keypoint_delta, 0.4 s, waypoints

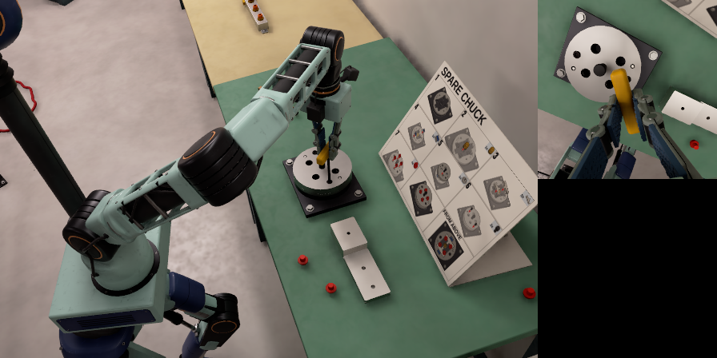R 33 839 821, 0 100 1, 85 1 -53, 17. Base. Camera 1015, -9 75 66, 99 12 0

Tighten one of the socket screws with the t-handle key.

R499500504530500500474500500 B500500500
